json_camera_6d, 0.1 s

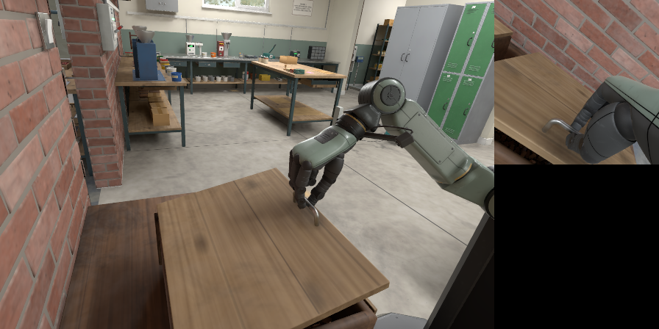R 128 77 594, -17 90 40, -92 0 -39, 0, tips 20 47 147, 22 68 149, 8 52 78, -14 50 70. Camera 568, 6 -90 -43
{"arm": {"position": [0.128, 0.077, 0.594], "rotation": [0.351, 0.430, -0.832, -0.921, -0.001, -0.389], "gripper": 0.000, "thumb": [0.020, 0.047, 0.147], "index": [0.022, 0.068, 0.149], "middle": [0.008, 0.052, 0.078], "ring": [-0.014, 0.050, 0.070]}}

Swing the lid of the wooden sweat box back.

{"arm": {"position": [0.110, 0.034, 0.564], "rotation": [0.351, 0.429, -0.833, -0.924, 0.016, -0.381], "gripper": 0.000, "thumb": [0.023, 0.074, 0.135], "index": [0.028, 0.038, 0.134], "middle": [0.008, 0.053, 0.076], "ring": [-0.014, 0.050, 0.069]}}
